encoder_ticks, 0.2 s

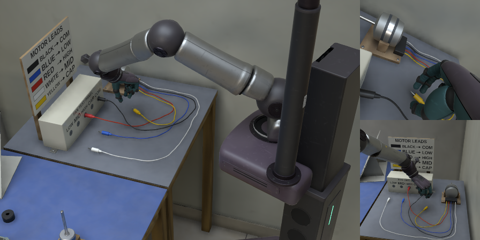R joints -30 61 -29 69 -13 60 110, 646 27 76, 4 1 -100, 3 -100 0, 21, tips 15 29 124, 24 65 125, 6 65 125, -10 40 66, -21 40 59. Torso joints 691. Base. Camera -471 1088 1157, 50 -61 -62, -78 -62 -1
1707,2744,1717,2837,1903,2728,3298,21,15,29,124,24,65,125,6,65,125,-10,40,66,-21,40,59,691,0,0,2048

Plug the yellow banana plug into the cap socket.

1699,2744,1703,2912,1928,2710,3368,21,15,29,124,24,65,125,6,66,125,-10,40,66,-21,40,59,691,0,0,2048
